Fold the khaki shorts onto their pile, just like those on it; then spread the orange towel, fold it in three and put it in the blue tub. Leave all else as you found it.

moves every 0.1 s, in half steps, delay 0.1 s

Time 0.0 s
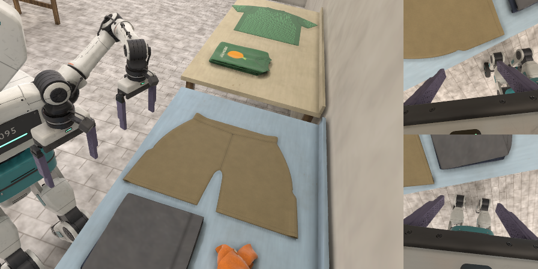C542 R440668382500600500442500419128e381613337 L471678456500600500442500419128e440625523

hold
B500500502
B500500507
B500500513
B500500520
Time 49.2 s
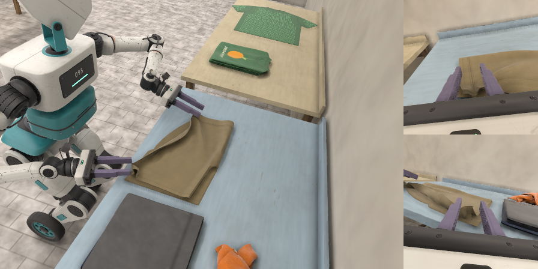C542 R467706425599495510510500400045e325719410 L530702510592529473471500404046e466675604

R477490498500500503500 L473478514502500506500
R493496498 L485486507
hold
hold
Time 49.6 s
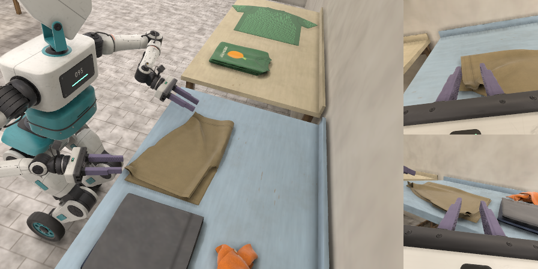C542 R463705424599497510510500400045e321716410 L525698512591532473471500404046e465673606

hold
hold
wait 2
R508494494500498503525 L503488500503504507525
R516486487500496503500 L504474499507508515500e496460508
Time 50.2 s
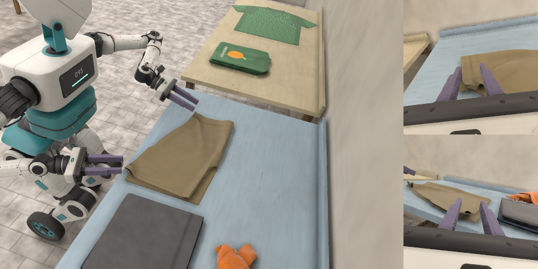C542 R463704423599497510510500401045e322716408 L525697513590535472470500404046e465671606

R522478480499494506500 L506458495509512521500
R525472474499492508500 L504450492511516527500
R527470476499490508500 L504450492513516528500
R524472478499490508500 L502456493513518528500
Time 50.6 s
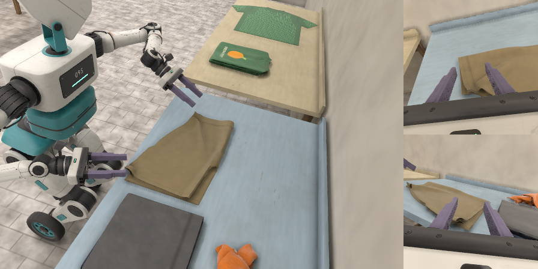C542 R469698418598503517517500402070e329708393 L527686511577555467459502409071e465661607

R519474482498492507500 L501464492513518528500
R514474486498492507500 L499470493513518528500
R508476488498492510500 L498480491513520526500
R503478495497494513500 L497488493515524521500
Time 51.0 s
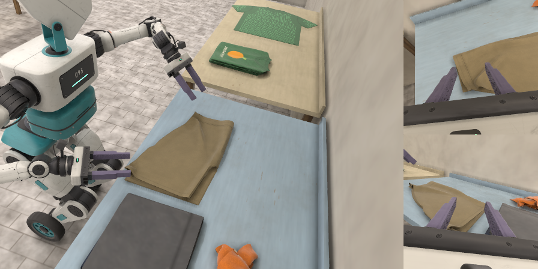C542 R472693415597509523523500403070e334691380 L527680510561570463447501415071e466654604

R500480497497496515500 L496492488517526517500
R499480498495496517500 L493492485517528515500
R502482499494496515500 L491494482516528513500
R500482500494496515500 L489494480516528513500
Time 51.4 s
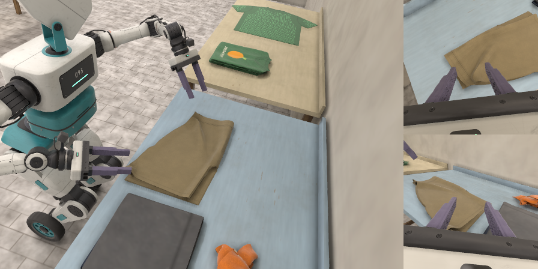C542 R472688415594523526527500404070e337677374 L525678506541582461428503430071e470650597

R500482497497496515500 L487496477516528513500e517478458
R500484500497496515500 L484498477516528513500
R498486501494496515500e522492492 L485498479516528513500
R498486501494496515500e521494491 L484498480516528513500
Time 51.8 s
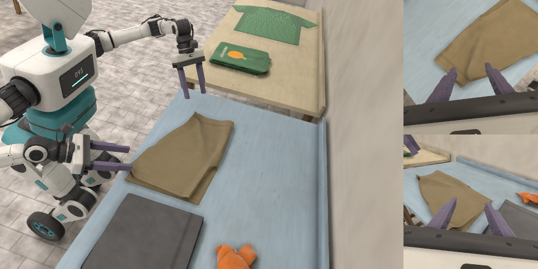C542 R472685415589535528530500405070e341673372 L522677501524590464415502448071e474646588

R497486500497496515500 L482500481516528513500
R497488500497498515500 L481502482514530511500
R498490501496500514500 L482502481512532506500
R500490503494500512500 L483502483511532501500
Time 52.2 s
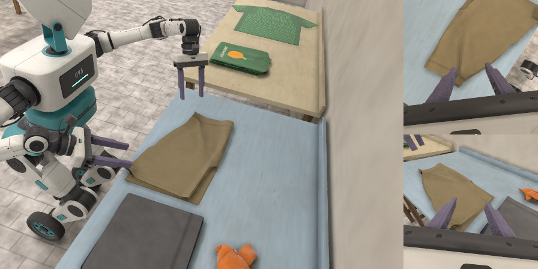C542 R471683415585545528531500405070e345669370 L518678497511595470406501467071e476644577

R498490504496502511500 L483502483510532500500
R497490505497502513500 L482502481510534500500
R497490505497502513500 L482504481510534500500
R498490507496502511500 L484504480509534498500
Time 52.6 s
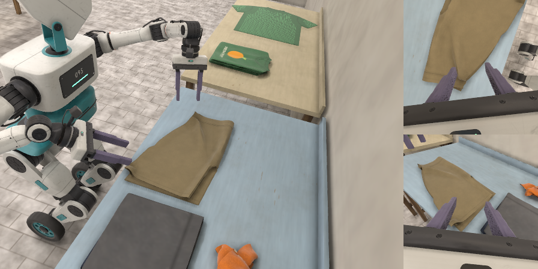C542 R471680416580554525530500404070e350664369 L514678493503597476400502496071e477643570

R498492510496502511500 L484504480509534498500e500490469
R498494510497502513500 L482504481510534500500
R498494510497502513500 L482504481510534500500
R496494511494502512500 L482506481510534500500
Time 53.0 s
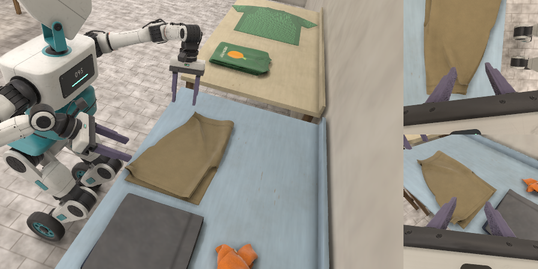C542 R470679418576561523528501404070e355657368 L510679489499598482402502519071e478642562

R496494511494502512500 L482506481510534500500
R496494511497500513500 L483506483509532498500
R496496511497500513500 L485506481509532498500
R496498511496502511500 L486504483510534500500
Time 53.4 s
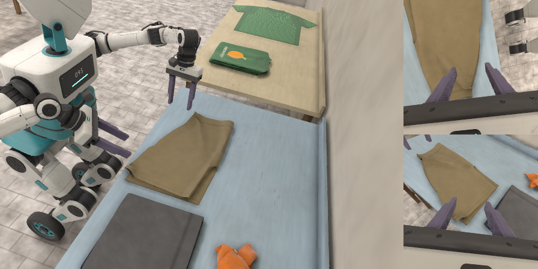C542 R469678421570568520527500404070e360651368 L507680485496599490410501543071e477641554

R498498510498502510500 L486504483509534498500e490482469
R496498508498502510500 L487506484508534494500e489476480
R495498509498502510500 L487506484507534492500e492484481
R496498511499502508500 L487506484508534494500
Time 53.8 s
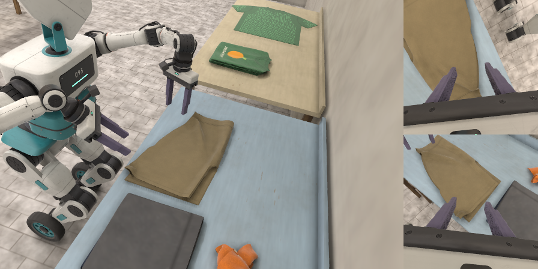C542 R468677423564575517525500403070e365645369 L503682481498600498427500568071e475638548

R496498511499502508500 L489506483508534494500
R494498512498502510500 L490506485508534494500
R494500512496502508500 L489508486508534494500
R496500511496504508500 L489508486508532494500e491488486
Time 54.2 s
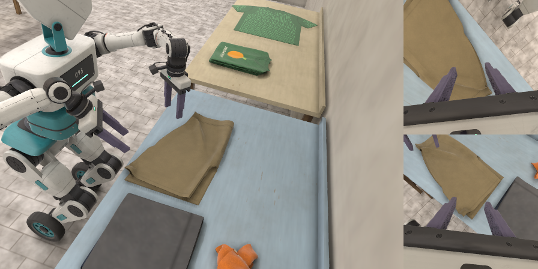C542 R467677426560579515524500403070e368640370 L501684478503600504447498585071e474638543

R493500511498502510500 L487508484506532495500e490480490
R493498511499502508500 L489508486505534493500e492486491
R494498512499502508500 L489510486507534492500
R494500512498502510500 L489508486508534494500
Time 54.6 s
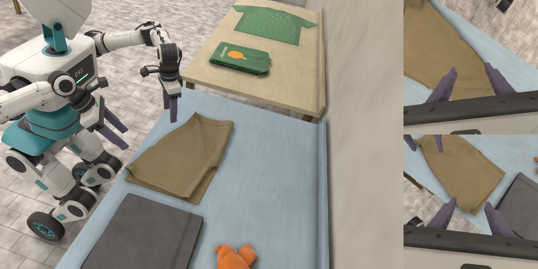C542 R466677428554583512522500402070e372635372 L498685474510599508470496595071e473635540

R494500512498502510500 L490508488508534494500
R494500512499502508500 L490510488508532494500
R495502509498502507500 L493508488506526495500
R495502507498502504500 L495506491503518497500
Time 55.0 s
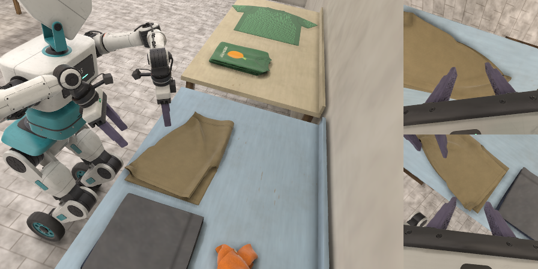C542 R464677430549586510520500402070e375631374 L496687472516598510492491599071e472635537

R498500504 L497502497502510499500
hold
L500500500
hold
hold
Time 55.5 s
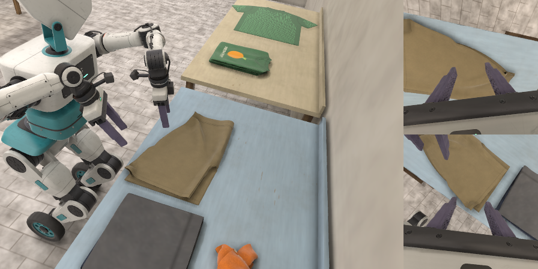C542 R464677431549586510520500402070e376630375 L496687472516598510494491599071e472635537

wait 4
R502500499
R502500496501502502500
R500498490501504502500
R497496484502506499500e486500499
R495496478502508499500e480500498
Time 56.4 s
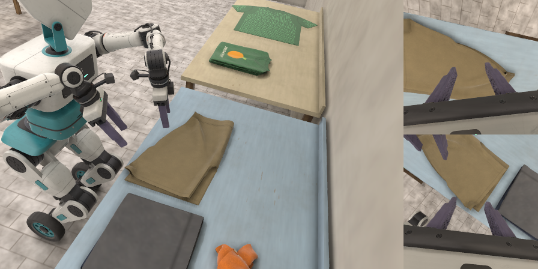C542 R464677429549586509517501401070e374631375 L496687472516598510494491599071e472635537

R493494472503510500500e477502498
R492494465506514501500e472506497
R491494461507516499500e468510495
R489492458507518499500e467512494
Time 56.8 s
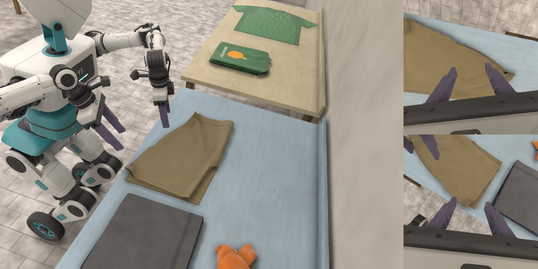C542 R463675421550586508508505400070e368632374 L496687472516598510494491599071e472636537

R485492456509520498500e462514495
R484494454510520500500e461520493
R482496455512520498500e462524495
R482498455514520499500e461530493
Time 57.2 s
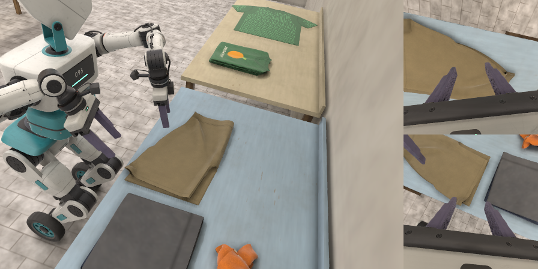C542 R459674411553585507493513401070e360637372 L496687472516598510494491599071e472635537

R480500460517520499500e464534493
R480504462520520499500e467538494
R482508468523518500500e469544494
R484510477524516498500e475550495
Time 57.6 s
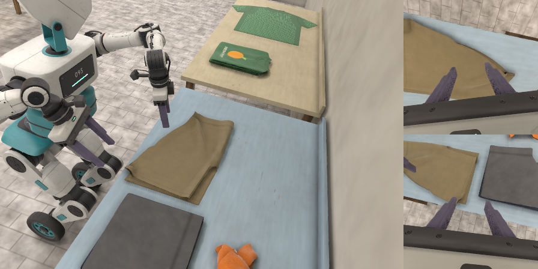C542 R455674404555583511480526405070e352646371 L496687472516598510494491599071e472635537

R486512486526514500500e482552494
R491514495527510501500e489552493
R495516507527508501500e499556493
R501516517528504500500e508562494
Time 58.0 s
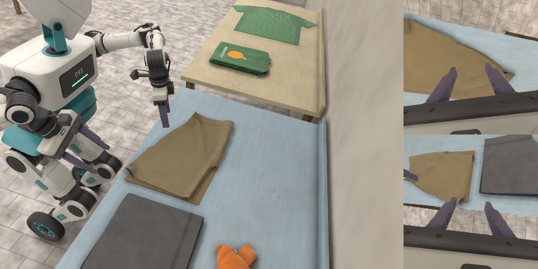C542 R453677402557579523472545415070e350659369 L496687472516598510494491599071e472635537

R504516527530500502500e518560493
R509514539528496503500e526556494
R513510551525490503500e545552495
R515508560524486504500e550548495
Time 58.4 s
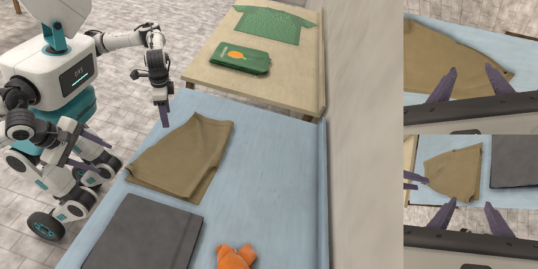C542 R454680409555573541472562426070e356672368 L496687472516598510494491599071e472635537

R517502569521484504500e557540498
R516498577518482506500e567532500
R514496581513478507500e574522502
R510494585509476508500e575514504
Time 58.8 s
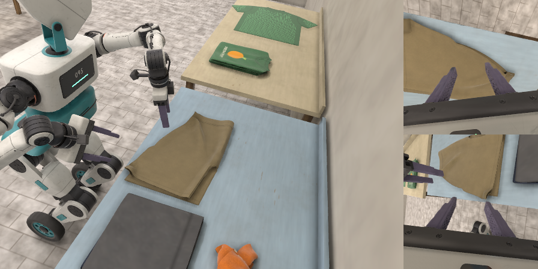C542 R458681425546568558479571433070e371679368 L496687472516598510494491599071e472635537

R506494587505474506500e578502507
R502492588501474507500e580490510
R497494585496474508500e577478512
R492496579491476508500e574470515
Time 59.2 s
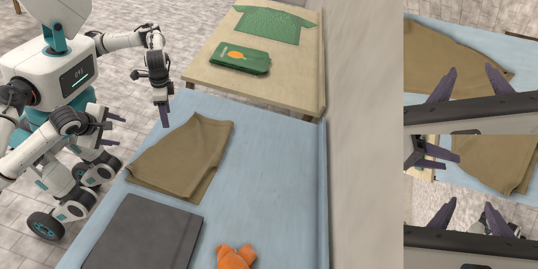C542 R459679444529569566487571431070e389677370 L496687472516598510494491599071e472635537

R488498574488476507500e572462519
R484502567483478508500e565458520
R484506559481480508500e559450522
R483508549479482506500e554444526 Le500498500
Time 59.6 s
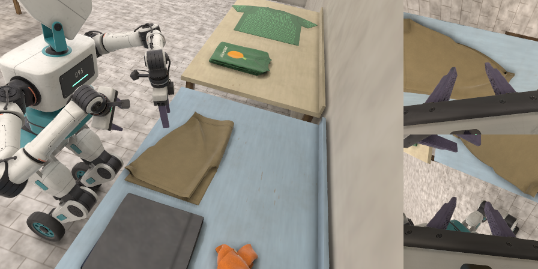C542 R456680460513578562496562422070e404667375 L496687472516598510494491599071e472635537

R483510539477484506500e548444528
R482512532475488505500e540438530
R485514525474490503500e531436529
R487514516474492503500e528442531
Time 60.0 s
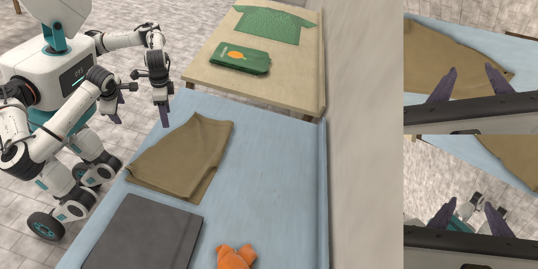C542 R452682468503588547503547412070e413654381 L496688472516598510494491599071e472635537

R489512509474494503500e524446530
R491512505476496502500e517444530
R493510501477498500500e513450528
R495510497478500502500e509454527
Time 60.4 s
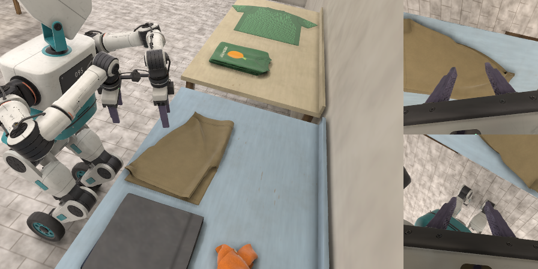C542 R449685470500596526506526404070e417642388 L496687472516598510494491599071e472635537

R498508494480500501500e507460525
R498506494483500501500e505466522
R498506494486500499500
R499504493489500499500e500478513
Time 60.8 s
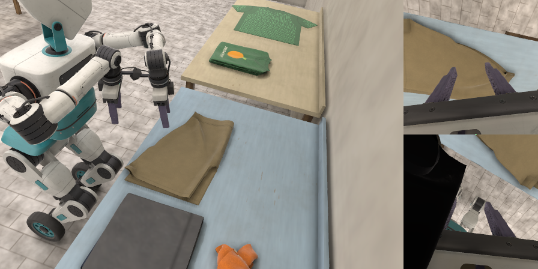C542 R449687469499599515506515401070e418634392 L496687472516598510494491599071e472635537

R498502494492500499500
R500500497494500499500
hold
hold
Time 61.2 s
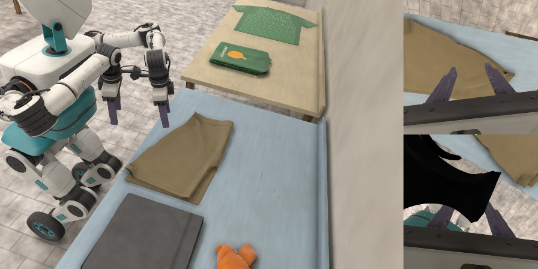C542 R449687468500600509506509401070e418632394 L496687472516598510494491599071e472635537

hold
B501500499
B507500493
B520500480
R500502497 B534499465
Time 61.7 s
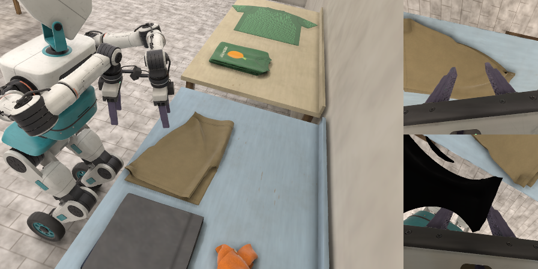C542 R451687465500600509503509400070e419632392 L498687467517598509497491600071e476635533

L502502496 B546498453
B554497445
L500500497 B558497441
B557497441
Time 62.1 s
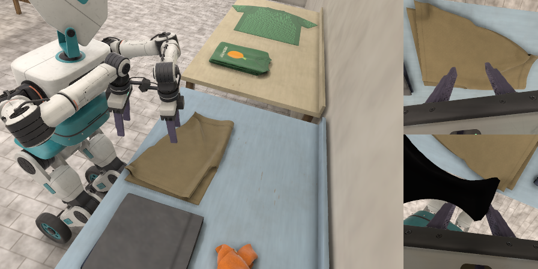C542 R463687447501600509489509401070e421632378 L510687443518598507511491599071e500635508

R500500500500502500500 B552497445
B543498454
R498498501500500500500 L498500501 B532499467
B518500482
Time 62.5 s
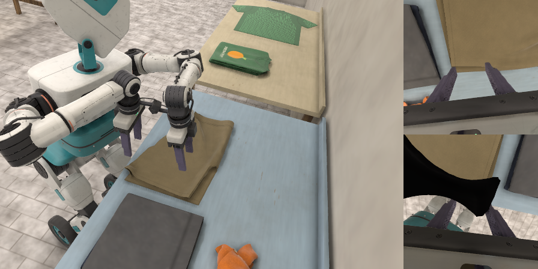C542 R474687425502600509472509404070e421632365 L520687413518598505527490596071e518635483

hold
R500500503 L500498503
L500498503
hold
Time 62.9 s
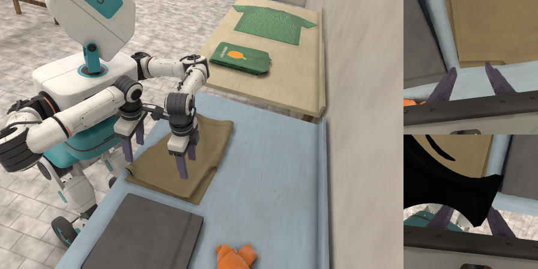C542 R474687424503600509472509404070e421632365 L520687412519598504528491596071e519635482

hold
hold
R502510499 L499510498
R503522497 L499524496
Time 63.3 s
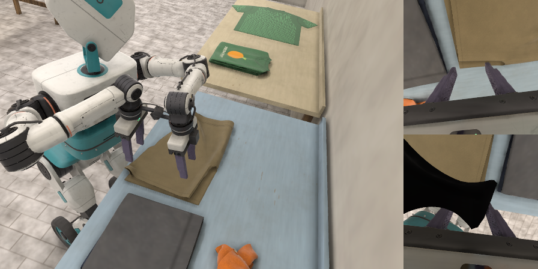C542 R474688424503600508472509404070e421633365 L520688412519598504528491596071e519636482

R505536496 L499538496
R506544495 L498544494500500503500
R505548496 L498548494
R505548496 L499550496
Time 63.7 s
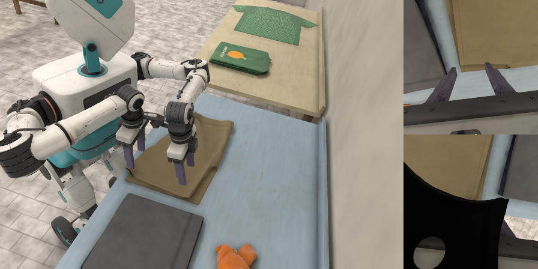C542 R475697423502600509472509404070e422637363 L520697410518598504528491596071e521641481

R505548496 L499548496500500503500
R503548497e503518495 L499546496
R502548499e502514496 L499548496
R502548499 L499548498
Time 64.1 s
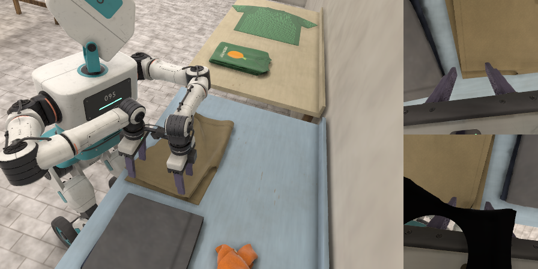C542 R476709422502600509472509405070e423641362 L519709409516599504528491596071e522646480

R502548499 L499548498e504516499
R500546500 L500544500
R500538500 L500536500
R500526500 L500526500
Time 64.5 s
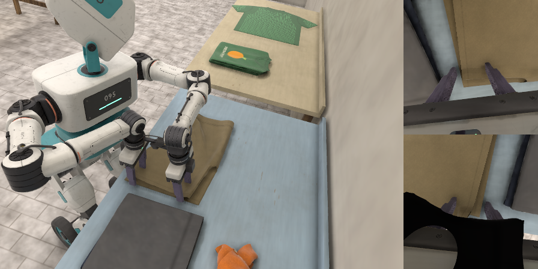C542 R476719422502600509472509405070e424646361 L520718409516599504528491596070e523650480

R500514500 L500512500
L500508500501502502500
hold
hold
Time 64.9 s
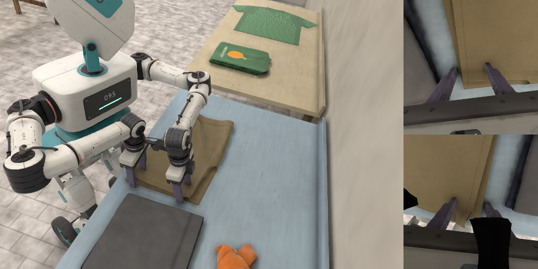C542 R476719422503600508472508404070e425647361 L520718409516599503529492596070e524651480

R500506503503500500491 L500508503503500500491
R502506506 L501508507
R503506510 L502508512
R504506515 L505508516503500500491
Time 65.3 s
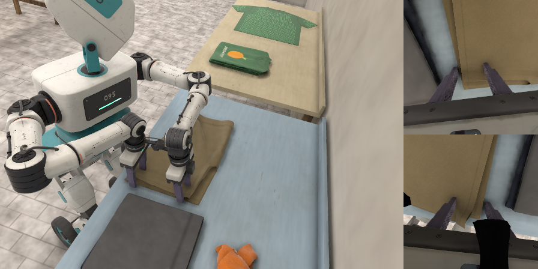C542 R477719423502600507471507404061e426646361 L519718410516599503529493596055e524651481

R505506519 L506508521
R505506522504500499491 L508508522504500499491
R506506523 L506508521
R506506521504500499491 L508508519504500499491
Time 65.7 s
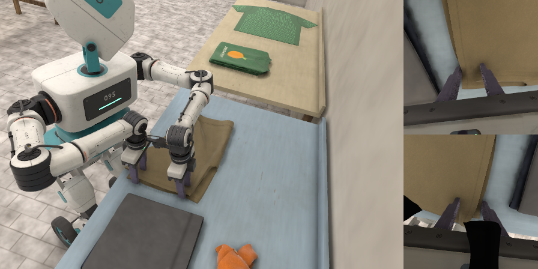C542 R478719426502600507472507404045e428646363 L520719413516599503529493596038e526651484

R505506519 L508508519
R504506515503500500491 L507508515503500500491
L504508512
R501506504503500500491 L504508505502500499491
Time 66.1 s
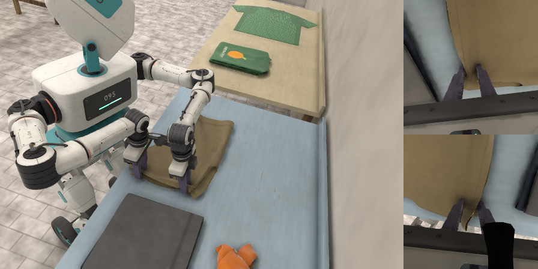C542 R478719428502600508472508404036e430646364 L521719415515599503529492595029e527651486

R500506503
R499506498498500501491 L501508502500500500491
hold
R497508497500500503491 L502508499500500500494
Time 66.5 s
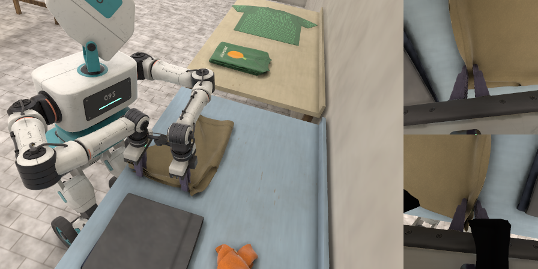C542 R479719429503600508472509404013e430646364 L521718416516599504529492595011e527651486

hold
R497508500498500501494
R497508500498500501500
R497508497500500503497 L501510502500500500496
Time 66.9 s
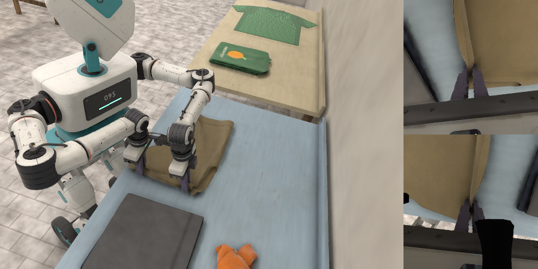C542 R479719429503600509472509404006e430646364 L521718415516599504529492595010e527651486

hold
R497508497498500501497
hold
hold
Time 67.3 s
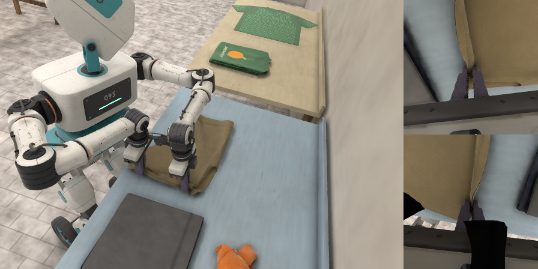C542 R479719429503600509472509404006e430646364 L521718415516599504529492595010e527651486

R497494500501500502500 L501496502503500500500
R500478503 L504480505504500499500
R502458509504500499500 L505458509506500498500
R503442516506500498500 L505444516506500498500e491462502
